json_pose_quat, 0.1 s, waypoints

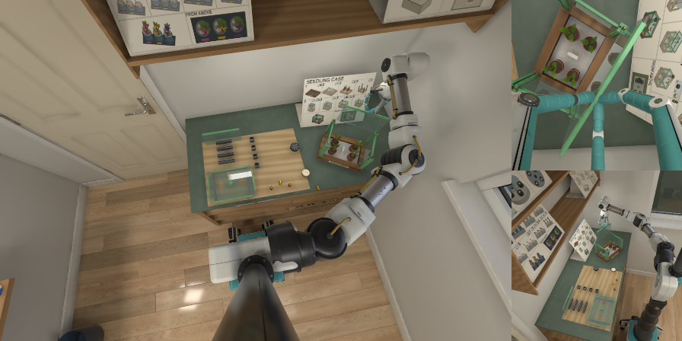R 567 -676 315, 5 3 -100, 87 -50 3, 2, tips 0 -8 196, 5 5 196, -5 5 196. Base. Camera 32 -23 1161, 35 -5 -93, -17 -99 -1
{"arm": {"position": [0.567, -0.676, 0.315], "rotation": [0.000, 0.866, 0.500, 0.027], "gripper": 0.002, "thumb": [0.000, -0.008, 0.196], "index": [0.005, 0.005, 0.196], "middle": [-0.005, 0.005, 0.196]}, "base": [0.000, 0.000, 0.000]}

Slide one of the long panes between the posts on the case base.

{"arm": {"gripper": 0.000, "thumb": [0.000, 0.007, 0.190], "index": [-0.004, -0.006, 0.190], "middle": [0.003, -0.005, 0.191]}}
